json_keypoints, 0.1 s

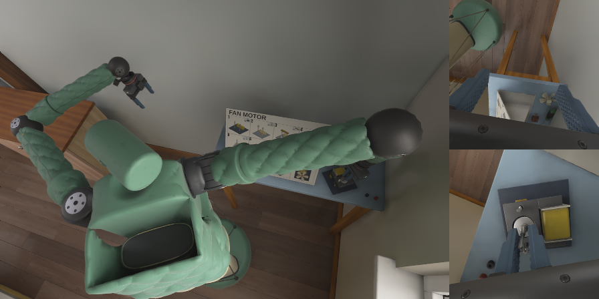R 25 -831 100, -2 21 -98, 100 8 0, 13. L 622 7 383, -12 -17 -98, 82 -58 0, 90. Base. Camera -312 -313 1296, 49 1 -87, -24 -96 -15
{"right": {"points": [27.2, -855.9, 217.1, 8.4, -832.3, 99.8, 41.5, -829.6, 99.7]}, "left": {"points": [636.4, 27.3, 500.2, 667.2, -24.5, 382.8, 577.6, 38.7, 382.7]}, "base": [0.0, 0.0, 0.000]}

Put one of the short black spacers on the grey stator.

{"right": {"points": [25.9, -855.6, 258.5, 7.3, -832.3, 141.1, 40.4, -829.7, 141.0]}, "left": {"points": [636.1, 27.9, 500.3, 667.0, -23.9, 383.0, 577.4, 39.3, 382.8]}}
